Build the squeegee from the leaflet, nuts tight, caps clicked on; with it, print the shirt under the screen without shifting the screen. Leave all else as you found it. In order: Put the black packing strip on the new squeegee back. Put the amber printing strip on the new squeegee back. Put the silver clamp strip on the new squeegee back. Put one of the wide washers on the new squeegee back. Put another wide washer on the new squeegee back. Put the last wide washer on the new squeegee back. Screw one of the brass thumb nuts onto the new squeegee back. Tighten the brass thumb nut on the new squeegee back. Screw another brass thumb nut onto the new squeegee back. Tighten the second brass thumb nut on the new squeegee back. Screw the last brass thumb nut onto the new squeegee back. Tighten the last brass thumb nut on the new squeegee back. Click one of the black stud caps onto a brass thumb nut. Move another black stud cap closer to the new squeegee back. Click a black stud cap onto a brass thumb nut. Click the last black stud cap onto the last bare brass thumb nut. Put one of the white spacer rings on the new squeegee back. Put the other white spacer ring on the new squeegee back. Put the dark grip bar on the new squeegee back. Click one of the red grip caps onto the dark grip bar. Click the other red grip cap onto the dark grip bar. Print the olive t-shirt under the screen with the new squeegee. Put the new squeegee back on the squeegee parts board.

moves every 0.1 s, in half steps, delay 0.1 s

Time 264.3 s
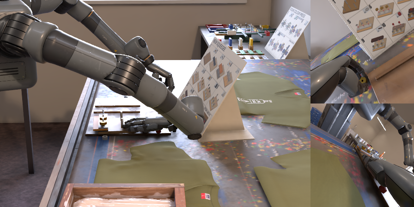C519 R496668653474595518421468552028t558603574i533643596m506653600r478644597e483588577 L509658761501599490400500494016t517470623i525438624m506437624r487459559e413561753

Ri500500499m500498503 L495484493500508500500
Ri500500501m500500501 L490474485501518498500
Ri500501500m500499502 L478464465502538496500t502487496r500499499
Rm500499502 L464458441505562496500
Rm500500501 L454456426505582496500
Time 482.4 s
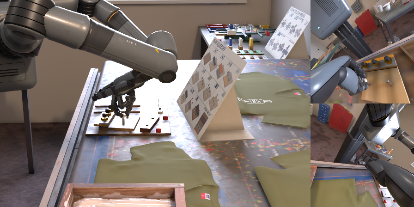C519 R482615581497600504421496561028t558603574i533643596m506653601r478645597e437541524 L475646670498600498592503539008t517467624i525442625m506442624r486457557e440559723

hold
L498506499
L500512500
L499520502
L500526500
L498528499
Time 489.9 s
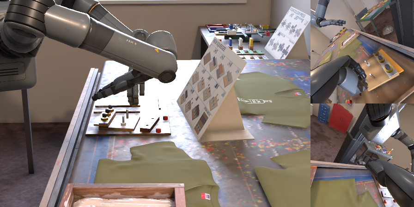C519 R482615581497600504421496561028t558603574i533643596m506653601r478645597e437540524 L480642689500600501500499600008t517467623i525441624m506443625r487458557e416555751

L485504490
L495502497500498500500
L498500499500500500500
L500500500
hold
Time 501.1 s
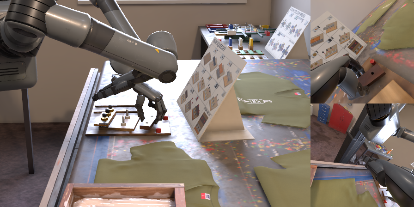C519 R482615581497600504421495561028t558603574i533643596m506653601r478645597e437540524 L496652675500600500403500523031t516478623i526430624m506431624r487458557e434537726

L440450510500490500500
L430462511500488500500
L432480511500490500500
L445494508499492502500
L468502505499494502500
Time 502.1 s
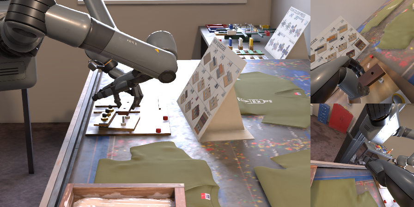C519 R482615581497600504421496561028t558603574i533643596m506653601r478645597e437540524 L477642679500600500401500512031t516478623i526430624m506431624r486458556e423531737

hold
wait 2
L498500499
L496504498499502502500
L493508496499504502500
L493508496499504502500
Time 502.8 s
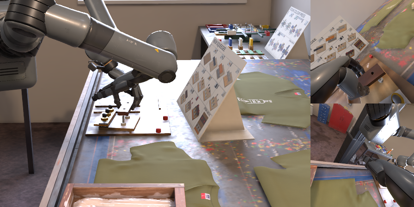C519 R482615581497600504421496561028t558603574i533643596m506653601r478645597e437540524 L476643678499600500401499514031t516478623i526430624m506431624r486458556e424531737

L496506495
L498506499
hold
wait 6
L500502500
L500504500
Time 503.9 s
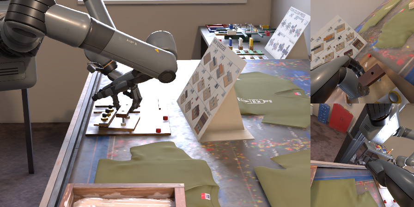C519 R482615581497600504421496561028t558603574i533643596m506653601r478645597e437540524 L476644678499600499401499515031t516478623i526430624m506431624r486458556e424532737

L500504500
L500506500
hold
L500504500
hold
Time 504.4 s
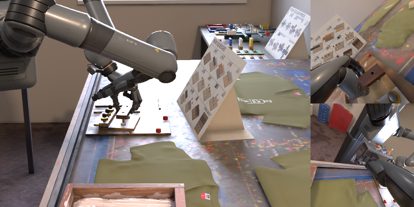C519 R482615581497600504421496561028t558603574i533643596m506653601r478645597e437540524 L476646678499600499401499515031t516478623i526430624m506431624r486458556e425533737

hold
hold
L499504502
L500512500
L500520500
L500524500t501486497i500506499m500507498
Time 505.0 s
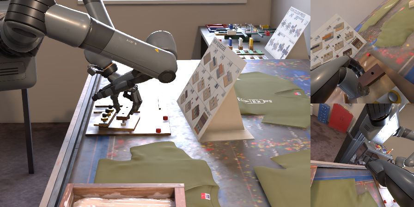C519 R482615581497600504421496561028t558603574i533643596m506653601r478645597e437540524 L476648678499600499401499515031t516478623i526430624m506431624r486458556e426536737

L500518500t500495499i500502499m500503499
L500510500t500501500i500499500m500499500
Lt500501500i500499500m500499500
Lt500502500i500498500m500498500
Lt500502500i500497500m500498500
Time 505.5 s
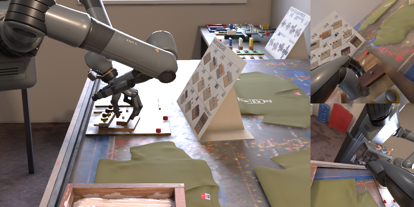C519 R482615581497600504421496561028t558603574i533643596m506653601r478645597e437540524 L476651678499600499401499515034t516480623i526429624m506429624r486458556e427538737

Lt500504500i500496500m500496500
Lt500503500m500496500r500500501
L498498499r500501505
L498494499t501500500i500499500m500498500r500500506e501490494
L502486501r500501505
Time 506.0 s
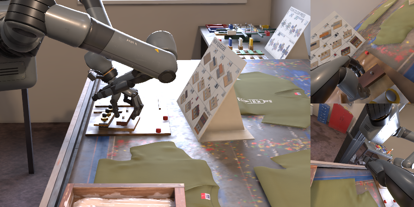C519 R482615581497600504421496561028t558603574i533643596m506653601r478645597e437540524 L476651678499600499401499515042t516483623i526425624m506424625r487458559e427537737

L507478504t501497500m500502500r500501506
L525472514500496500500t500492500i499506500m500508500
L548470524501492498500t500495500i500504501m500505500
L571480532501488498500t500494499i500502500m500502499
L590492540500484500500t500499500i500501500m500503500r500500501
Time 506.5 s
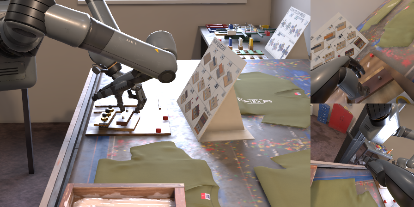C519 R482615581497600504421496561028t558603574i533643596m506653601r478645597e437540524 L483644681500600500401500511032t517478623i526429625m506430625r487460566e426532734

L597500544500482500500t500497500i500505500m500505500
L592508544501484498500i500504500m500504500
L577514538501486498500t500497500i500504500m500503500
L561514529501488498500t500499500i500501500m500501500
L539508520t500492498i500504499m500504499r500500498
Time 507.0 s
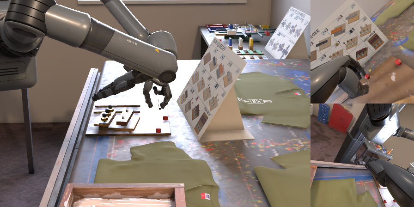C519 R482615581497600503421496561028t558603574i533643596m506653601r478645597e437540524 L507646692499600500400499496024t517474623i525433624m506434624r487460567e433537729

L520504509498496499500t500498500i500501500m500501500r500501500
L507502504t500496500i500502500m500502500r500500499
Lt500503501i500499501m500498501r500500501
Lt500502501
hold
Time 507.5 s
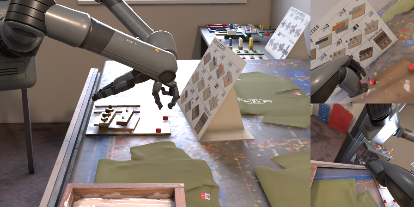C519 R482615581497600504421496561028t558603574i533643596m506653601r478645597e437540524 L511647693500600499400500494019t517471623i525434625m506435624r487460566e433539729

hold
Li500501500
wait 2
L500504496
L501512489e510502485
L501522482e515510481
L500528479
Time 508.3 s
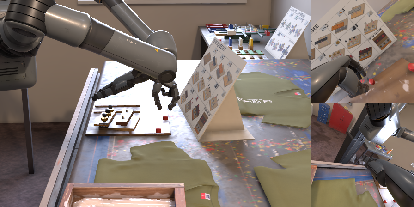C519 R482615581497600503421496561028t558603574i533643596m506653601r478645597e437540524 L511649692500600499400500494021t517473624i525435625m506434625r487460567e435540726

L499528486
L500522496
L500516500
L500510500t500496500i500504500m500503500
L500504500t500494500i499506500m500505500
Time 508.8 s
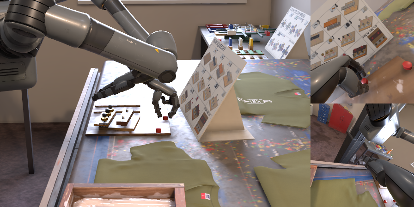C519 R482615581497600503421496561028t558603574i533643596m506653601r478645597e437540524 L511655690500600499400500494021t517472624i525435625m506434625r487460567e437544725

Lt500494500i499506500m500505500
Lt500494500i499507500m500506500
Lt500500499i500502500m500506500
Lt500497499i500503499m500501499
Lt501492497i500504498m500501498r500500499
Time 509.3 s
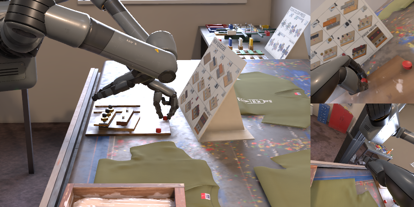C519 R482615581497600504421496561028t558603574i533643596m506653601r478645597e437540524 L511655689500600499400500494012t517469624i525441626m506441626r487460567e437544725

Lt501487497i500505498m500502498r500500497
Lt501490498
Lr500500497
Lr500500497
Lr500500497
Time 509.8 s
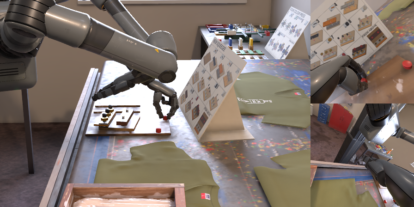C519 R482615581497600504421496561028t558603574i533643596m506653601r478645597e437540524 L511655690500600499400500494010t516467624i525441625m506440625r487460563e437544725

Lr500500497
Lt502491497m500504498r500500497
L500496500i500506498
L498492499r500499497
L489478494500504500500t501490497
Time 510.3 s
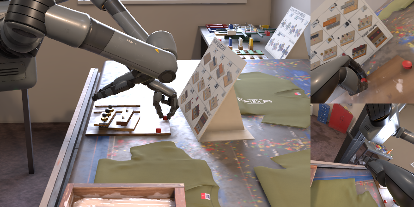C519 R482615581497600504421496561028t558603574i533643596m506653601r478645597e437540524 L511655690500600500400500494010t517467624i525441625m506440624r487460559e437543725

L477464487500510500500
L458452477500518500500r500499499
L438448463500526500500
L421454452500534500500t501489497i499507498m500504498r500499499
L413468447502538501500
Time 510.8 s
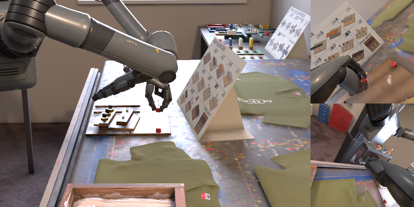C519 R482615581497600504421495561028t558603574i533643596m506653601r478645597e437540524 L500644683501600500400501510010t517467623i525441625m506440624r487458557e430532729

L410482448501538503500
L414494448499538502500
L426504457499532502500
L439510466499526502500
L461508476499516502500
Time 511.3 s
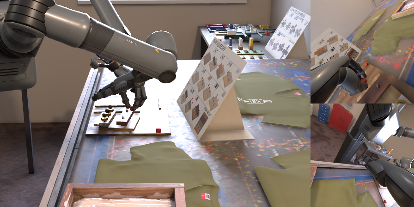C519 R482615581497600504421495561028t558603574i533643596m506653601r478645597e437540524 L478641671500600500409500541010t516467623i525441625m506440624r486457556e425529733

L480506487500508500500
hold
hold
L500498500499500502500
hold
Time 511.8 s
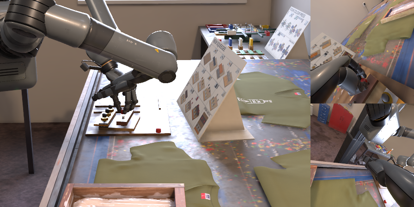C519 R482615581497600504421496561028t558603574i533643596m506653601r478645597e437540524 L474642669500600500411500546010t516467623i525441625m506440624r486457556e425529733

L500500500
hold
hold
hold
L499504502496500498500
L499508502493500496500
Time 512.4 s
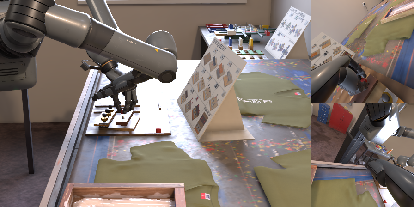C519 R482615581497600504421496561028t558603574i533643596m506653601r478645597e437540524 L474642669500600499411501546010t516467623i525441625m506440624r486457556e425530734

L499510502493500496500
L499510502495500497500
L499506502496500498500
hold
L498500499
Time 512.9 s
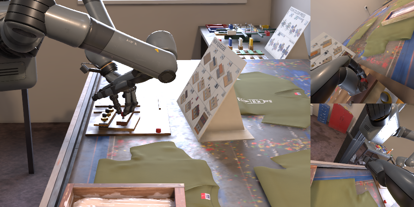C519 R482615581497600504421496561028t558603574i533643596m506653601r478645597e437540524 L474644669502600495411505546010t516467623i525441625m506440624r486457556e424535738

hold
hold
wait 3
L501502498
L501504498
L498506499
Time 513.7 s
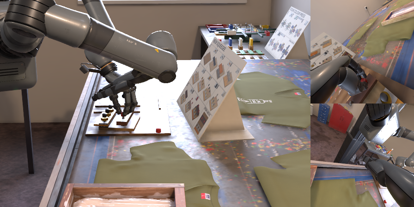C519 R482615581497600504421496561028t558603574i533643596m506653601r478645597e437540524 L474645669502600495411505546010t516467623i525441625m506440624r486457556e424535738

hold
L500504500
hold
hold
hold
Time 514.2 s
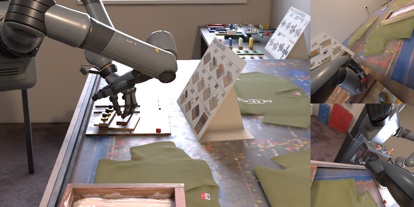C519 R482615581497600504421496561028t558603574i533643596m506653601r478645597e437540524 L474646669502600495411505546010t516467623i525441625m506440624r486457556e424536739

L500502500t504480493i499512495m500508497r500500502
L500504500t505468486i499518492m500514494
L500506500t506463481i498521490m500517492r500500501
L500508500t506463481
L500510500r500500499
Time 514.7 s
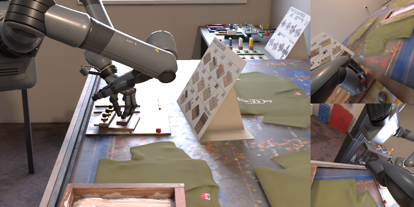C519 R482615581497600504421496561028t558603574i533643596m506653601r478645597e437540524 L474647669502600495411505546007t517465623i524442624m506441624r486458558e424537739

L500512500
L500516500
L502518501
L502518501
L502520501t505463481i498519491m500517491
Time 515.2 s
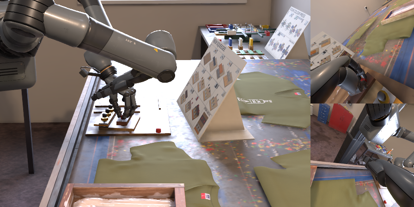C519 R481615581497600504421496561028t558603574i533643596m506653601r478645597e437540524 L474647669503600495411505546007t517465623i524443624m506441624r486458557e425539739

hold
hold
hold
L501514503
L501510503
L501504503
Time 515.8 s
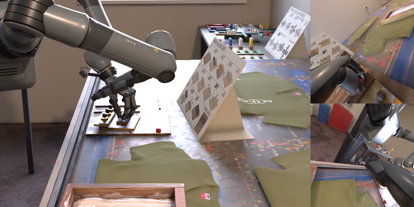C519 R482615581497600504421496561028t558603574i533643596m506653601r478645597e437540524 L474648668503600495411505546007t516465623i524443624m506440624r486458557e425539739

L501500503
L502498501e504492493
L502496501
L502496501
hold
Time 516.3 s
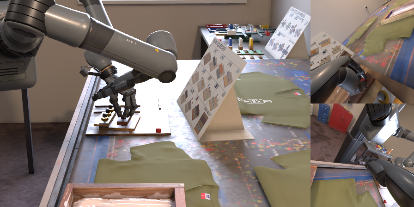C519 R482615581497600503421496561028t558603574i533643596m506653601r478645597e437540524 L474647669502600495411505546007t516465623i524443624m506440624r486458557e425537739

hold
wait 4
L500502500
L500504500t504471487i499514494m500514493
L500504500t501490497i500505498m500505498
Lt500501500i500499500m500499500
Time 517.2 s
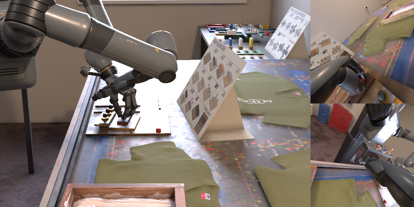C519 R482615581497600504421496561028t558603574i533643596m506653601r478645597e437540524 L474647669503600495411505546008t516466623i524442624m506440624r486458557e425538739

L497504501t500501500i500499500m500499500
Lt500501500i500499500m500498500
Lt500502500i500499500m500498500
Lt500506500i500495500m500495500r500501501
L500502500i501494500m500495500r500501505
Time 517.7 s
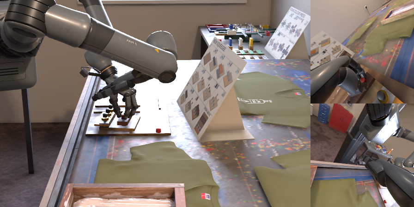C519 R482615581497600504421496561028t558603574i533643596m506653601r478645597e437540524 L474648669502600495411505546015t516469623i525439624m506436624r487458557e425538739

Lt501503500m500495500r500502506e494514511
L500500500i500498500m500499500r500502506e485532526
Lm500502500r500501505e478544536
L499500502e475548537
Lr500500502e474552534
